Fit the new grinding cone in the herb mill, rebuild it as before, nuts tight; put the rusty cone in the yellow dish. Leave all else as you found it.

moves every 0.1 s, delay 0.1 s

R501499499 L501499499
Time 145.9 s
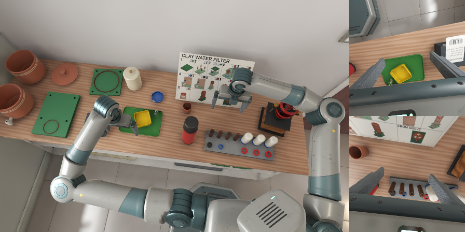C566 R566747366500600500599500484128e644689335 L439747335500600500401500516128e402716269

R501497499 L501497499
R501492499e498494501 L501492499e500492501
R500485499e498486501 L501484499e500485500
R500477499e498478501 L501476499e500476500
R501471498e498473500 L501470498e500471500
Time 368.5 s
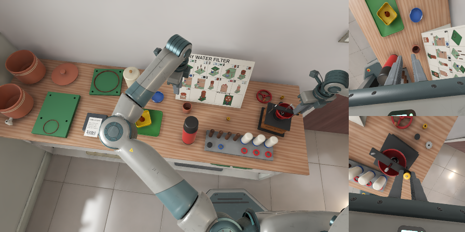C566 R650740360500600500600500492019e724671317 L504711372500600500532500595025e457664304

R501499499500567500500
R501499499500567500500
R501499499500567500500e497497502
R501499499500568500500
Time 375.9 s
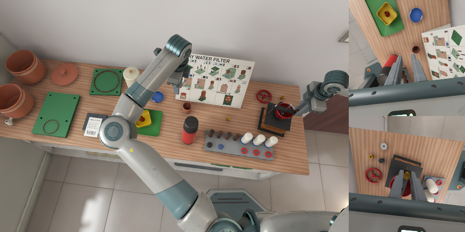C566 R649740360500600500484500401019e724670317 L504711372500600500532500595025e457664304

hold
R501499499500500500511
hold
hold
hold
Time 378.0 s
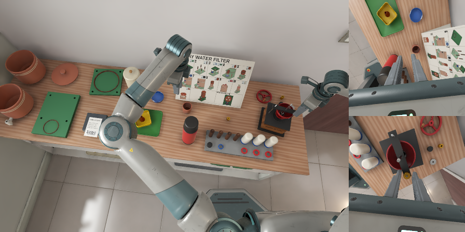C566 R650740360500600500555500583030e724672317 L504710372500600500532500595025e457663304

R500500499500433500500e499501501
R500499500500433500500
R500499500500434500500
R500499499500434500500
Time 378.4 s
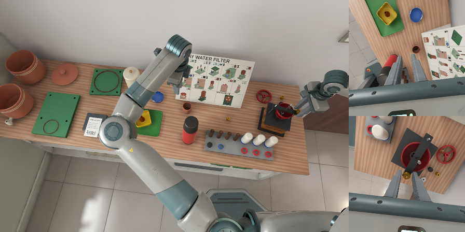C566 R650740360500600500476501597030e723672318 L504711372500600500532500595025e457664304

R501499499500437501500e500502500
R501499499500456501500
R501499499501478500500
hold
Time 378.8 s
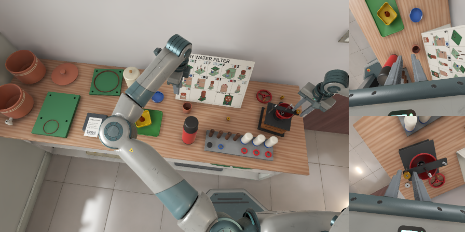C566 R650740360500600499427500569030e724673317 L504710372500600500532500595025e457663304

hold
hold
R500499499500500500470
hold
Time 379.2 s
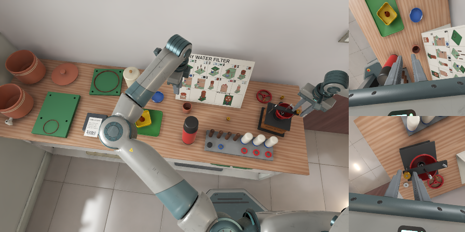C566 R650740360500600500426500567026e724673317 L504710372500600500532500595025e457663304

hold
hold
R500499499500513500500
R500499499500535500500
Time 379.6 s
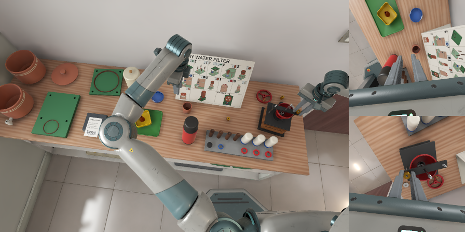C566 R650740360500600500426500567019e724673317 L504711372500600500532500595025e457663304

R500499499500554500500e499500501
R500499499500563500500
R500499499500566500500e499498501
R500499499500567500500
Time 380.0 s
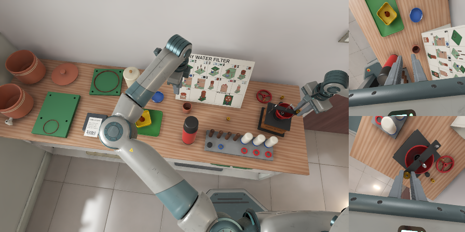C566 R650740360500600500491500600019e723673317 L504710372500600500532500595025e457663304

R500499499500567500500e500497500
R500499499500567500500
R500499499500567500500
R500499500501567500500
